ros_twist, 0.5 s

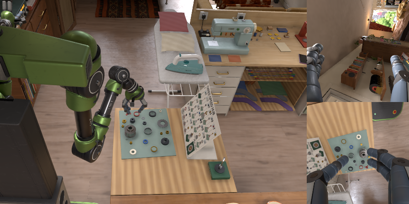R 305 -390 1193, 0 0 -100, -1 100 0, 36, tips 0 -27 145, 12 26 147, -12 26 147. L 643 221 1541, 95 0 32, 32 0 -95, 126, tips 0 75 145, 12 -74 147, -12 -74 147. Base. Camera -622 -440 2203, 70 -3 -71, 3 -100 7

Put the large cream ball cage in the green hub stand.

right_twist: {linear: {x: 0.001, y: 0.000, z: -0.035}, angular: {x: 0.00, y: 0.00, z: 0.00}}
right_gripper: {position: 0.036}
right_thumb: {thumb_x: 0.000, thumb_y: 0.000, thumb_z: 0.000}
right_index: {index_x: 0.000, index_y: 0.000, index_z: 0.000}
right_middle: {middle_x: 0.000, middle_y: 0.000, middle_z: 0.000}
left_twist: {linear: {x: 0.000, y: 0.001, z: -0.036}, angular: {x: 0.00, y: 0.00, z: 0.00}}
left_gripper: {position: 0.126}
left_thumb: {thumb_x: 0.000, thumb_y: 0.000, thumb_z: 0.000}
left_index: {index_x: 0.000, index_y: 0.000, index_z: 0.000}
left_middle: {middle_x: 0.000, middle_y: 0.000, middle_z: 0.000}
cmd_vel: {linear: {x: 0.000, y: 0.000}, angular: {z: 0.000}}
